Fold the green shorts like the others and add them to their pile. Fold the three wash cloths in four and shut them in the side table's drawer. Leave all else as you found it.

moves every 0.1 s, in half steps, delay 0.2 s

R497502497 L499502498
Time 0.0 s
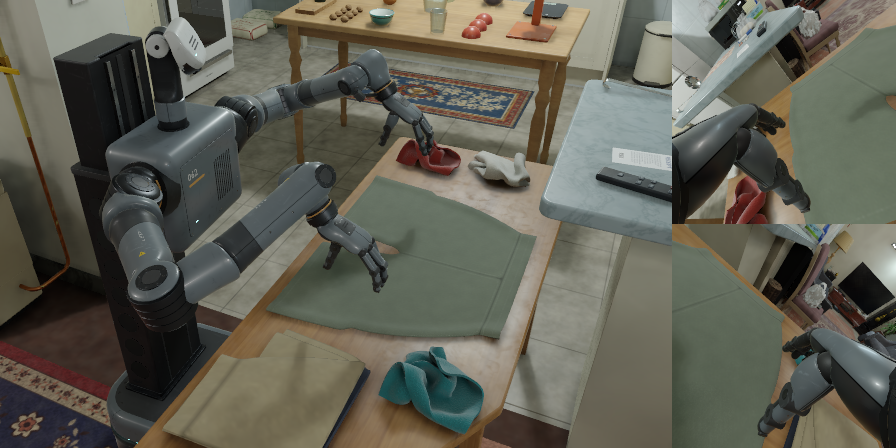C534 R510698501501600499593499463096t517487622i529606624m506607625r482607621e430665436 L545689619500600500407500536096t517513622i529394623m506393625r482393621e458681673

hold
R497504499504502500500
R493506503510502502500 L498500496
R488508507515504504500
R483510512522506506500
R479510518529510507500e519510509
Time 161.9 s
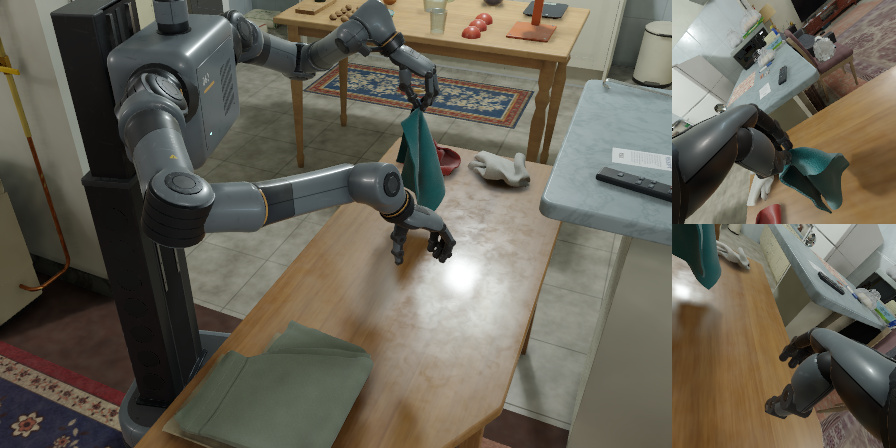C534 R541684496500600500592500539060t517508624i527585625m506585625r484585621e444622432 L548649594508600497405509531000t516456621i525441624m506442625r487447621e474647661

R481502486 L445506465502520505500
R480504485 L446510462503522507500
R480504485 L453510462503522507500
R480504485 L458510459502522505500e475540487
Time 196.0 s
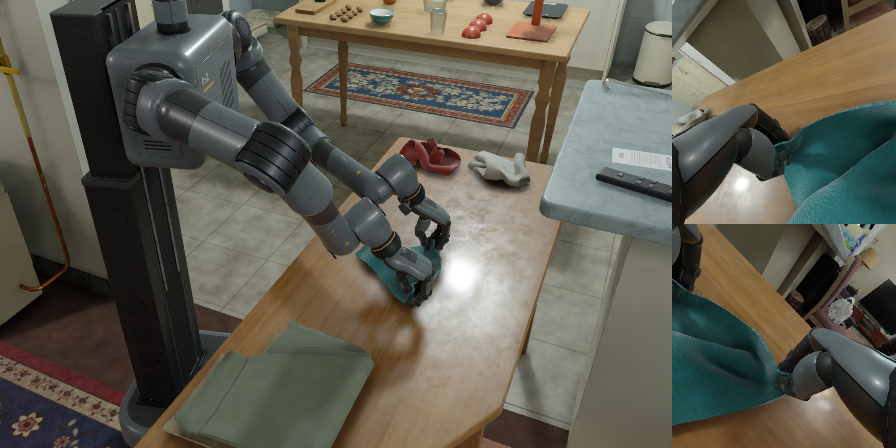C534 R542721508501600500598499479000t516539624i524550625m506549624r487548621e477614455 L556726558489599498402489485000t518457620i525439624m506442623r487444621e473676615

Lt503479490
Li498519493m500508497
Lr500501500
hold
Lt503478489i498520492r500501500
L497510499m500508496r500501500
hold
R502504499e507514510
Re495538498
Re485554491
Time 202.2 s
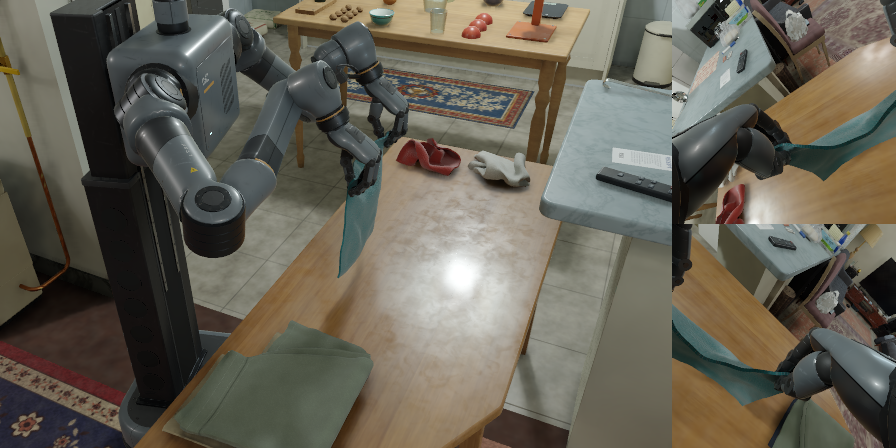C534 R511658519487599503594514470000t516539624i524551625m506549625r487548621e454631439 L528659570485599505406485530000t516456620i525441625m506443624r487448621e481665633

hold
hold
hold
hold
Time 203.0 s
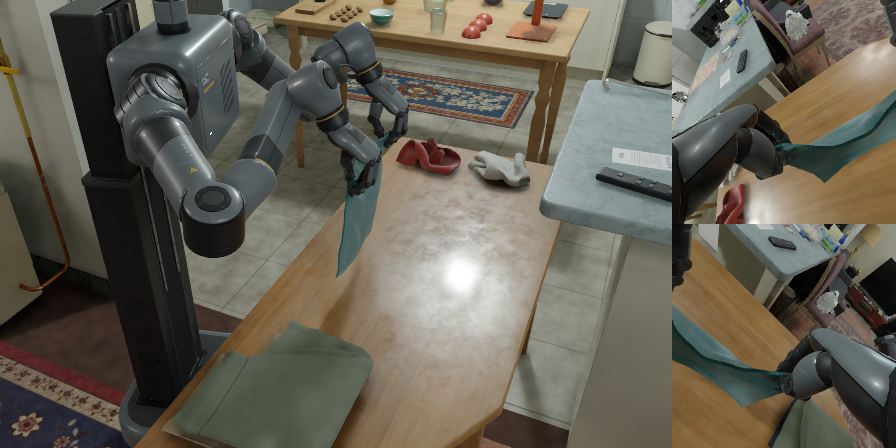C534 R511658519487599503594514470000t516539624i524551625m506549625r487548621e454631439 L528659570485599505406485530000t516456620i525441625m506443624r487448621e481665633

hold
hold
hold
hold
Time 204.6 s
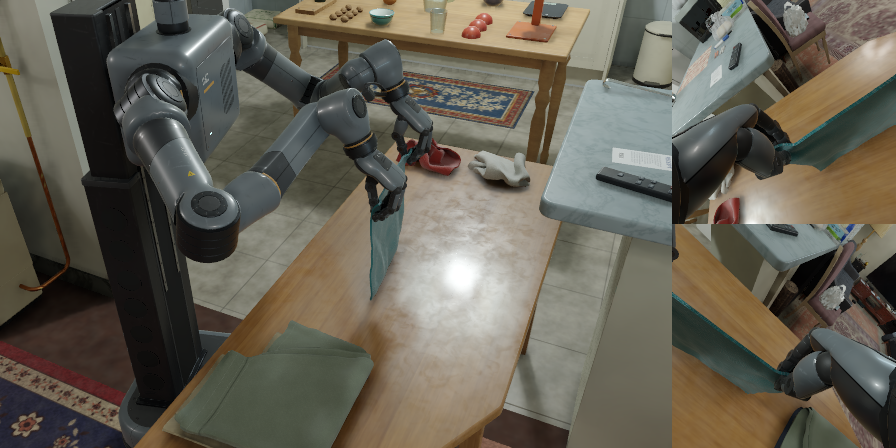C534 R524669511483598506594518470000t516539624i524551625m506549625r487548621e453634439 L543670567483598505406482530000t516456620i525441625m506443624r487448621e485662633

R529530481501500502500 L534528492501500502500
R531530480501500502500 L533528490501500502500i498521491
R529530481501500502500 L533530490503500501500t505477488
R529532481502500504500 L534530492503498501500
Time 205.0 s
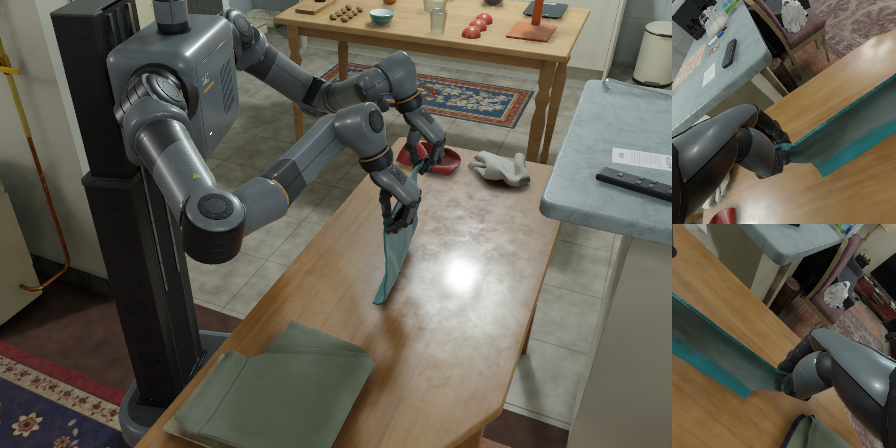C534 R531675509481598507593520470000t516539624i524551625m506549625r487548621e454635440 L549676565481598505407480531000t516456621i525441625m506443625r487449621e487661631

R529532481 L534530492501498502500
R530530483501500502500 L534530492501500502500
R530530483 L534532494501500502500
R530532483499500503500 L534530494501500502500
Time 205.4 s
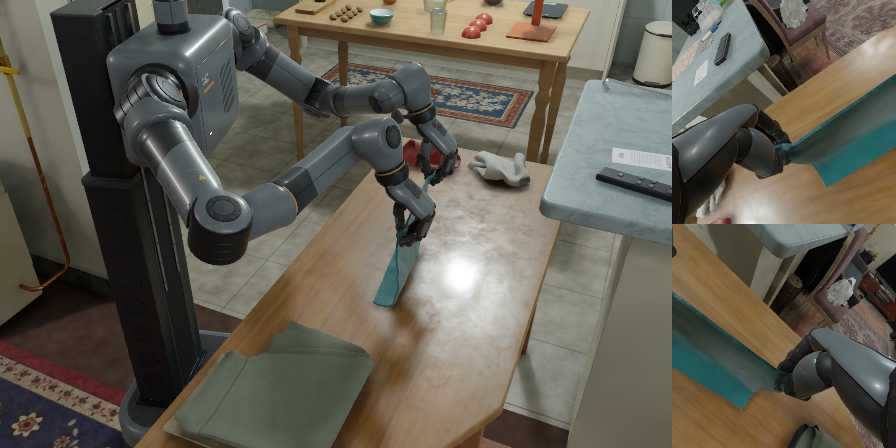C534 R538681506479597508593522470000t516539624i524551625m506549625r487548621e456637442 L556682563479598506407478531000t516456621i525441625m506443625r487449621e489660627

R525530482499500503500 L530528493501500502500
R523526483501500502500 L526526495503498501500
R518522486 L523522497503498501500
R512518488 L517516499
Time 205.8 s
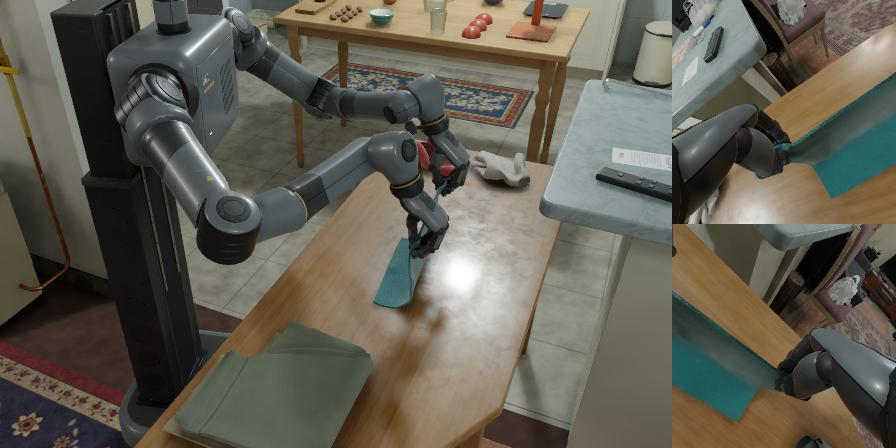C534 R543686504478597508593524470000t516539624i524551625m506549625r487548621e458639444 L561687561477597506408476531000t516456621i525441625m506443625r487449621e490660625

R505512491 L511510500t505476488
hold
Lm500510495
hold
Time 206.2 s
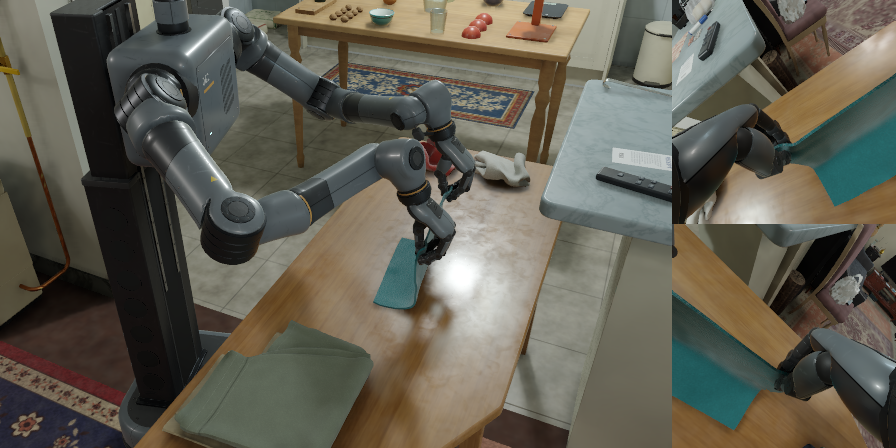C534 R546689504477597508593524471000t516539624i524551625m506549625r487548621e460640446 L564689560477597507408476530000t516456621i525441625m506443625r487449621e491659622

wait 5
R497510493 L502508504501500497500
R498516495497500497500 L499516503500500496500
R498522495497500493500 L499522503499498492500
R498526495495500489500e513508514 L498526501497498488500
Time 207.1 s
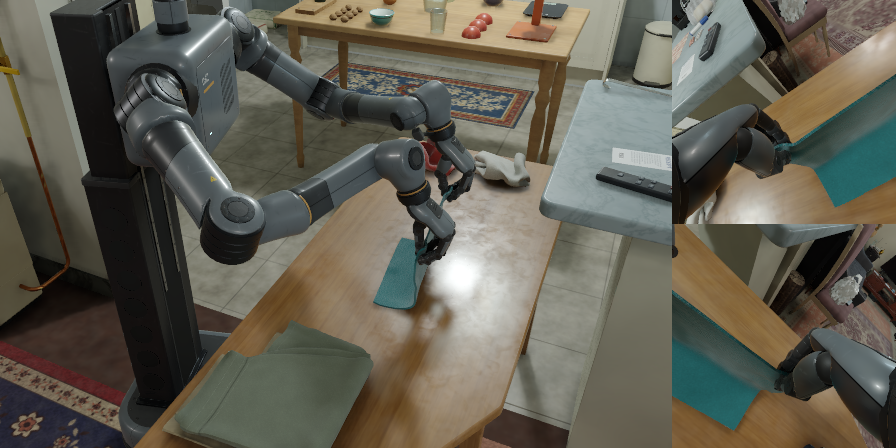C534 R546689504478597508593523471000t516539624i524551625m506549625r487548621e460640446 L564690560478597507408477530000t516456621i525441625m506443625r487449621e491660623

R496532495495500489500 L496530502496498486500
R497532497494500487500 L496534502496498486500
R495532498494500487500 L496532502496498486500
R494532496495500485500 L495532502498500486500
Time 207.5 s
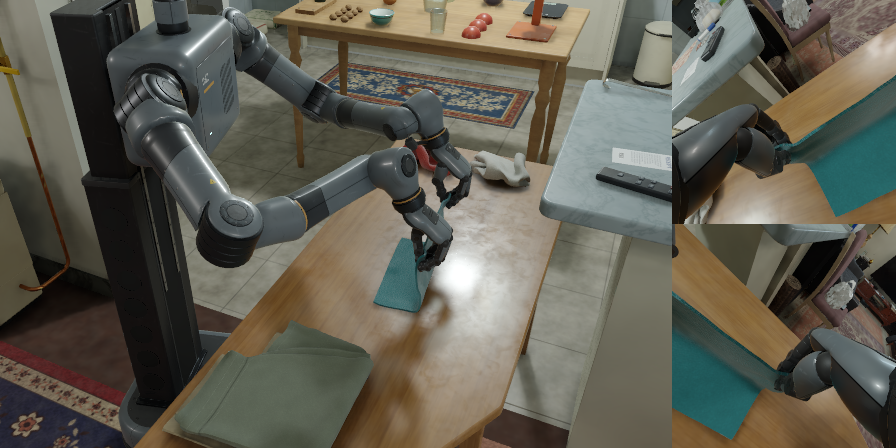C534 R546694504484599505594516470000t516539624i524551625m506549625r487548621e458642446 L564695560485599504406484530000t516456621i525441625m506443625r487449621e487663625

R488530499495500485500 L489530505495500485500
R480530500495500485500 L485528505495498485500
R477528501495500485500 L480528509495498485500i498522491
R475528502495500483500 L475528509495498485500
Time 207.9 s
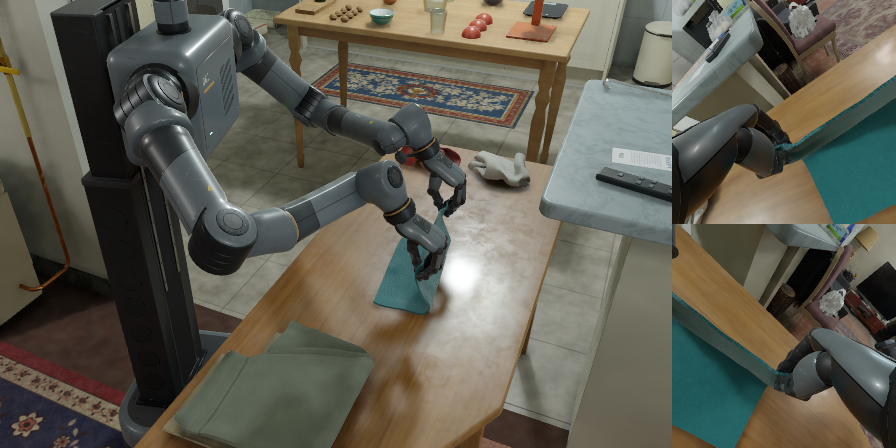C534 R545700504496600501595504470000t516539624i524551625m506549625r487548621e454646445 L562702560497600501405497530000t516456621i525441625m506443624r487449621e479668629

R473528503495500485500 L474528509495498485500r500501500
R471526504495500485500 L474528509495500485500m500511495
R473526503495500485500 L475526509495500485500
R475528502496500486500e502520514 L477526508496498486500e450506541
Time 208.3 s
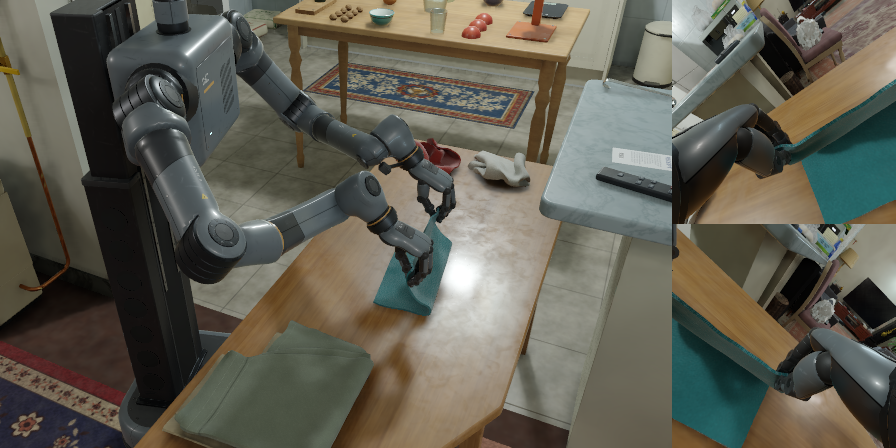C534 R541705506506600498595493470000t516539624i524550625m506549625r487548621e450649445 L558706562507600498405507529000t516456621i525441625m506443624r487449621e472672633

R477530501497500488500 L477528508497498488500
R478528501497500488500 L480530509497500488500
R477528503497500488500 L480530509497500488500
R477528503497500488500 L480528509498498490500
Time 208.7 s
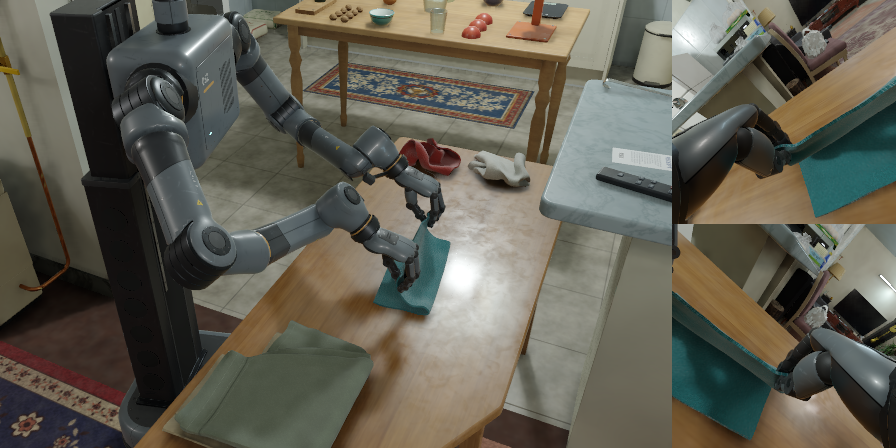C534 R536710507516599495594483471000t516539624i524550625m506549625r487548621e445652444 L553711563517598495406518529000t516456621i525441625m506444625r487450621e464675637

R478528501497500488500 L480528509498498490500
R478528501495500489500 L480528509497500488500
R479526503496500491500 L482526508497500488500
R481524502498502490500 L484524509498498490500
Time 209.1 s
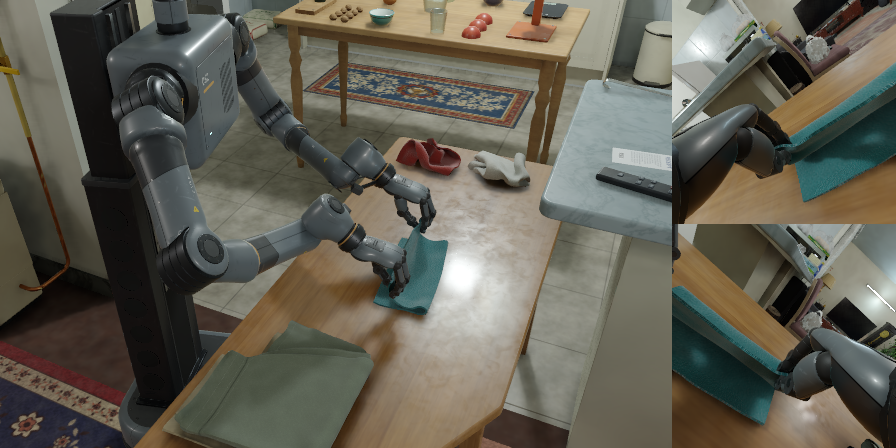C534 R531716509525596492592473472000t516539624i524550625m506549625r487548621e441656446 L549717565526596492408527528000t516456621i525441625m506444625r487450621e453678639

R485520500499502492500 L488520507499498492500
R488516499498500495500 L489516505
R494510496 L495510502499500498500
hold
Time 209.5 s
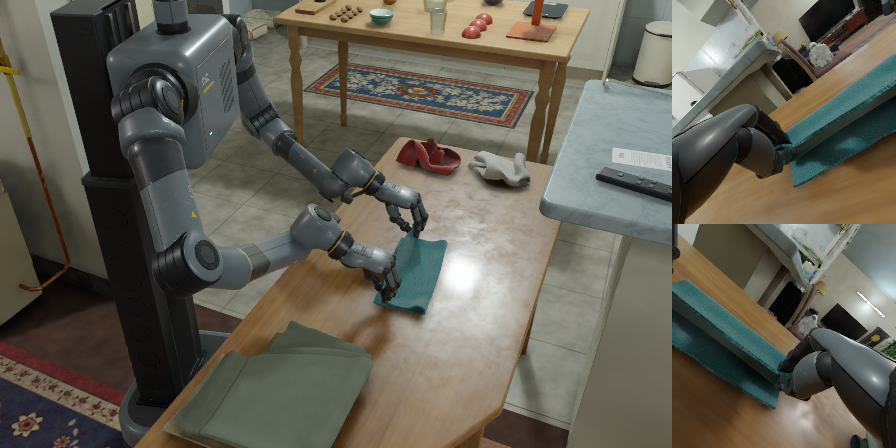C534 R528720510531595490591468472000t516539624i524550625m506549625r487548621e439659447 L546721566532594491410533528000t516456621i525441625m506444625r487450621e447679638

hold
L501502502
Rt505534483
R496504495503500503500t504526488i499485493m500495496r500503500 L499502503502498504500t504483492i499516493m500507496r500498500
R494504496505500507500t502513496i500495498m500500499r500504500 L495504502503498507500t502498500i499507497m500502499r499494500
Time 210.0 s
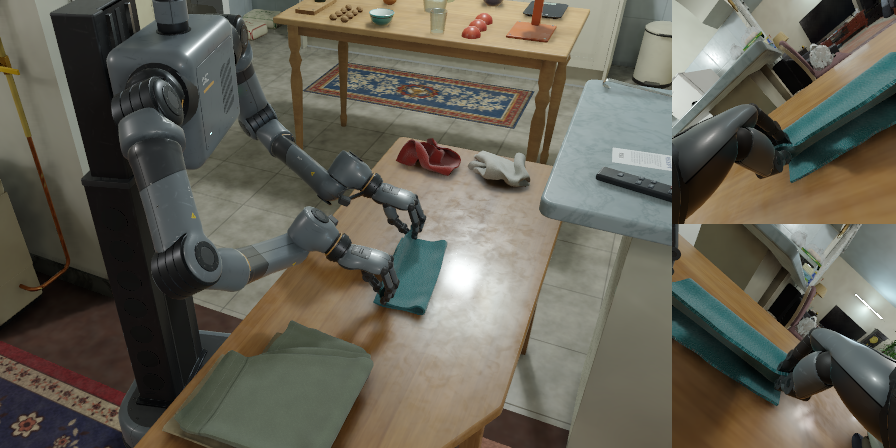C534 R528721510532594490590467473000t516539624i524550625m506549625r487548621e439659447 L545722566532594490410534528000t516456621i525441625m506444625r487450621e446680638

R493504494505500511500t501497499i501508500m500510500r499507500e519502509 L495504502505500511500t501512503i500497499m500494500r499488500
R491504495504500514500t501501500i500504500m500505500r500505500e524500509 L495502502506500513500t501510503i500500499m500498500r499492500
R492502497505500515500t501495500i501510500m500509500r499508500 L495500502505500517500t501516502i501494499m500492499r499491500
R492500501506500519500t500497500i500504499m500503500r500504500 L491500500506500519500t500507501i500498500m500498500r500498500
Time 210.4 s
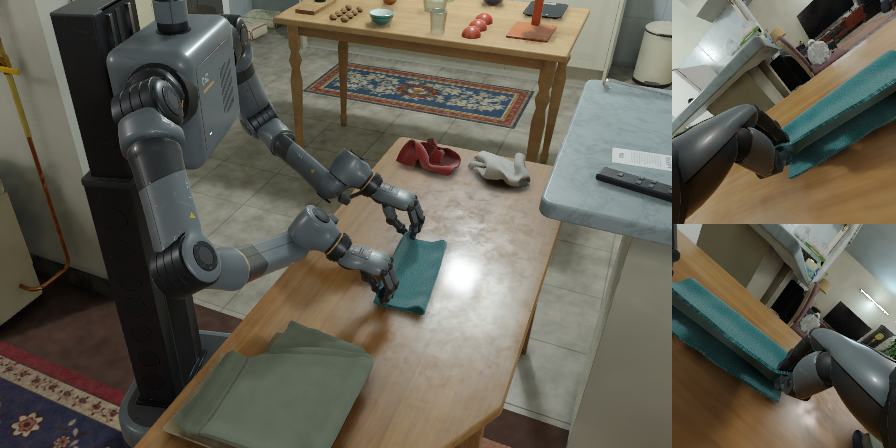C534 R527721510527596492592472472000t516538624i524554626m506552625r487552621e439658446 L544722567528596492408529528000t516458622i525441625m506442625r487445621e447679639

R490498502506500519500t500492500i501508499m500507500r499508500 L489500500506500519500t500507500i501493500m500494500r499493500
R489498500506500519500t500498500i500500499m500501500r500503500 L489500500506500519500t500501500i500497501m500498501r500497500
R486500502505500515500t500494500i500505500m500506500r499507500 L487500501505500517500t500506499i501493500m500493500r499492500
R484498503504500514500t500490500i501508500m500510500r499510500 L486498502506500513500t500507500i501492500m500492500r499492500
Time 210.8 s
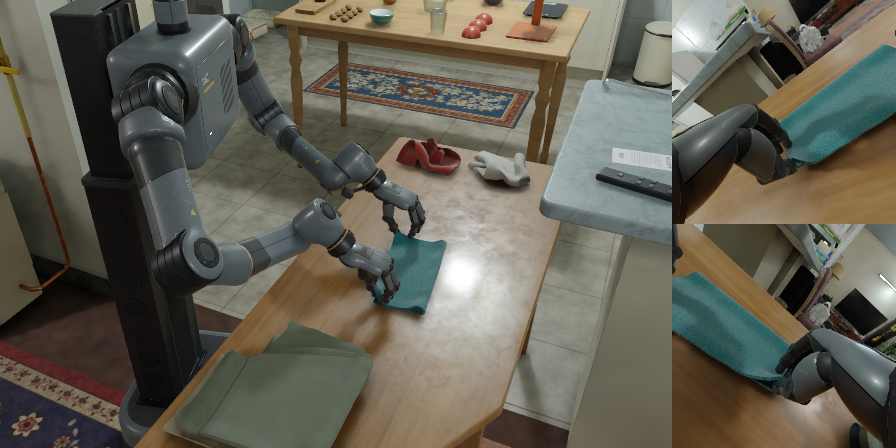C534 R524721511515599496595485472010t517534624i525561625m506560625r486559621e440656445 L542722568515599496405516529018t517471624i525437624m506437624r486437621e452677641

R484498503t500488500i501510500m500511500r499510500 L482498504503500507500
R486496502m500508500r499508500 L482496504e488486532
R487492501t500496500 L487490501
R491486500 L492486501
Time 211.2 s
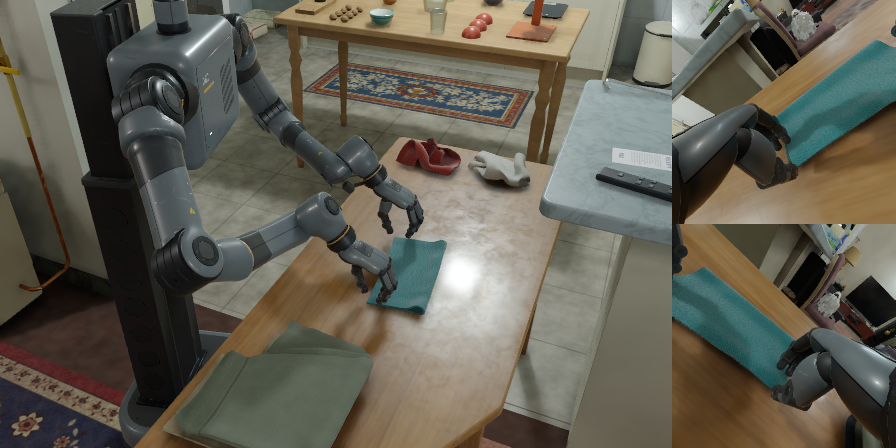C534 R521720512505600498596495471028t517525624i526569624m506569625r485569621e440655444 L538721569506600499404506529033t517478624i526428624m506428625r485428621e454676641

R495486498 L496486500
R497488497 L497488499
R499494498 L498492496
hold
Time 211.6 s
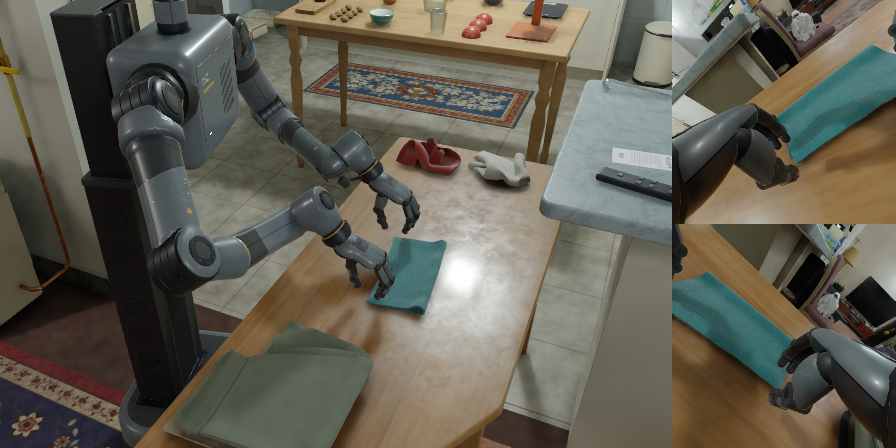C534 R519717512505600498596494471036t517520624i526572624m506573625r485573621e439654443 L536718569506600499404506529035t517479624i526427624m506427625r485427621e454675643

hold
hold
R498494496501496502500t500501500m500499500r500499500 L501496502
R499486498501490502500 L501488508
